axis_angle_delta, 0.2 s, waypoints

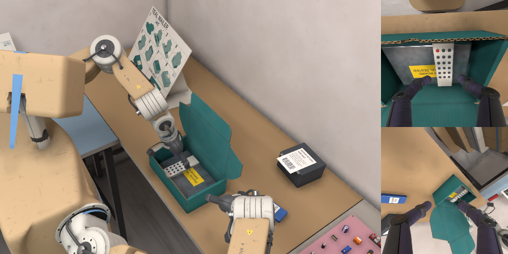R 395 -238 167, 17 62 -77, -67 64 37, 52, tips 0 -35 146, 0 34 147. L 436 39 69, 31 0 -95, 0 100 0, 52, tips 0 34 146, 0 -35 146. Base. Camera -34 -668 1019, 43 59 -68, 83 -56 3

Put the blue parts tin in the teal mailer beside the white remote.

right position: 0.0 0.0 0.0; rotation: -0.96 -0.19 -0.22 0.1; thumb: 0.0 0.0 0.0; index: 0.0 0.0 0.0
left position: -0.9 0.0 4.6; rotation: -0.08 -0.01 -1.00 0.8; gripper: 5.1; thumb: 0.0 0.1 0.0; index: 0.0 0.1 0.0
base: 0.0 0.0 0.0
